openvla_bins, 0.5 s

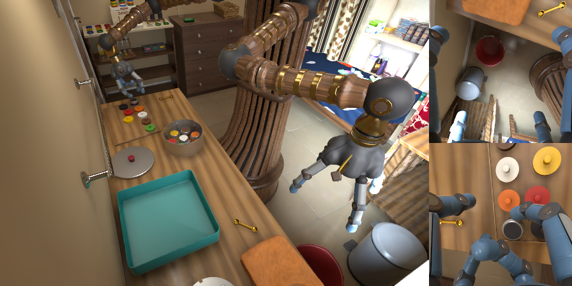R -467 -297 1340, 31 79 53, -88 2 48, 19, tips 0 -65 179, 35 0 179, 0 -26 113, -35 0 179. L 328 124 633, -1 74 67, -100 -1 0, 195, tips 0 110 179, 110 0 179, 0 -110 179, -110 0 179. Base. Camera 798, 1 -74 -67

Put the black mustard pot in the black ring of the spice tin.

109 139 160 129 136 136 25 128 128 128 128 128 128 128 128 128 128 128 128 128 128 128 128 128 128 255 128 128 128 128 128 128 128 128 128 128 128 128 128 128 128
